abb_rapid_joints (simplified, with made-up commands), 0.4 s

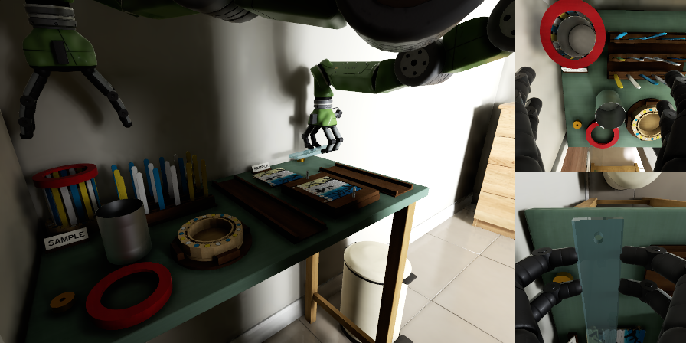R joints 2 21 39 35 142 115 -42, 614 -212 38, 1 0 -100, -100 -4 -1, 35, tips 18 -26 130, 18 25 130, -18 25 130, -18 -26 130. L joints 31 12 80 20 52 -129 107, 555 457 223, 17 0 -99, 1 -100 0, 126, tips 18 74 146, 18 -74 147, -18 -74 147, -18 74 147. Torso joints 709. Base. Camera -18 440 280, 81 -50 -33, -54 -84 -4
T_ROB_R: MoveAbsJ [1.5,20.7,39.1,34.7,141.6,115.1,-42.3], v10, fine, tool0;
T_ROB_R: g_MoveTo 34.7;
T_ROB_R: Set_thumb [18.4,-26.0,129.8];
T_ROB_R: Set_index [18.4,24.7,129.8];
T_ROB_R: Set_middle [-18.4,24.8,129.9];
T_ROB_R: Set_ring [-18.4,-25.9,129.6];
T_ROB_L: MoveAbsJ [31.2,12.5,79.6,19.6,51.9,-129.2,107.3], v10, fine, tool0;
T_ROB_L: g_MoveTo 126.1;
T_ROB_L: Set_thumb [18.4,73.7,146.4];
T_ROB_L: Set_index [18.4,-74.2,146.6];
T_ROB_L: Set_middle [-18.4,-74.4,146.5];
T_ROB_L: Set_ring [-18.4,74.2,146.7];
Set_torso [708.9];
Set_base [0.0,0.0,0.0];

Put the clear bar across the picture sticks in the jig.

T_ROB_R: MoveAbsJ [-4.7,4.3,56.2,40.0,136.2,125.0,-66.9], v200, fine, tool0;
T_ROB_R: g_MoveTo 19.9;
T_ROB_R: Set_thumb [18.4,-19.8,127.1];
T_ROB_R: Set_index [18.4,12.7,124.8];
T_ROB_R: Set_middle [-18.4,13.1,125.0];
T_ROB_R: Set_ring [-18.4,-13.3,124.7];
T_ROB_L: Set_thumb [18.4,73.4,146.7];
T_ROB_L: Set_index [18.4,-74.1,146.7];
T_ROB_L: Set_middle [-18.4,-74.5,146.7];
T_ROB_L: Set_ring [-18.4,74.1,146.8];
Set_base [-0.1,0.0,0.0];
